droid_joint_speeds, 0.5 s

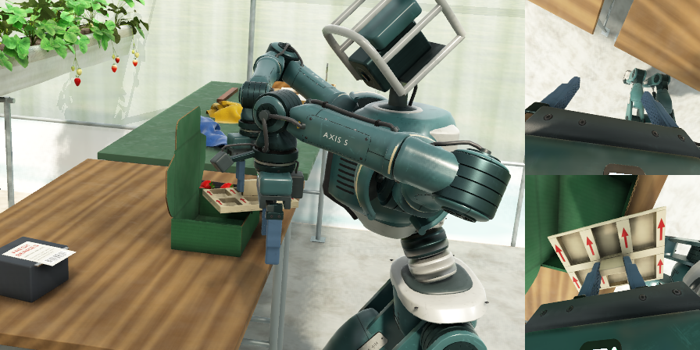R joints 124 47 -108 132 -68 81 151, 311 -154 142, 0 1 -100, -95 -32 0, 39. L joints 15 107 8 122 116 -100 33, 302 380 216, 0 0 -100, 0 -100 0, 110. Torso joints 315. Base. Camera 388 1464 643, -6 -96 -28, -100 5 5

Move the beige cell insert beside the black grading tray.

[0.00, -0.01, 0.00, 0.00, 0.00, 0.00, 0.00, 0.66, 0.00, 0.00, 0.00, 0.00, 0.00, 0.00, 0.00, 0.00, 0.000, 0.005, -0.165, -0.543]
